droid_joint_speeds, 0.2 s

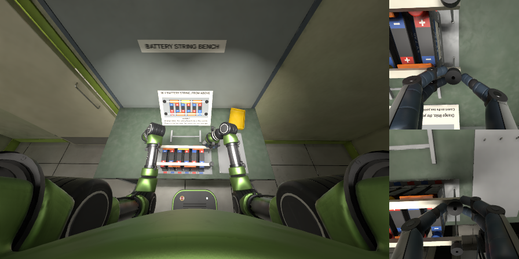R joints -7 -3 103 40 -95 100, 443 -109 1012, 1 0 -100, 3 -100 0, 24, tips 0 -21 145, 12 19 147, -12 21 147. L joints -3 -4 104 -40 -95 -100, 450 270 1012, 1 -1 -100, 14 99 -1, 25, tips 0 21 145, 12 -21 147, -12 -20 146. Torso joints 845. Base. Head 0 60. Camera 100 0 1834, 50 0 -87, 0 -100 0

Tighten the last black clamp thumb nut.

[0.01, 0.03, -0.04, 0.03, -0.12, -0.15, 0.83, 0.000, 0.004, -0.004, 0.000, -0.018, -0.004, 0.000, 0.002, -0.005, -0.01, 0.04, -0.05, -0.03, -0.13, 0.13, 0.82, 0.000, 0.017, 0.000, 0.000, -0.009, 0.000, 0.000, 0.013, 0.000, 0.000, 0.000, 0.000, 0.00, 0.00, 0.00]
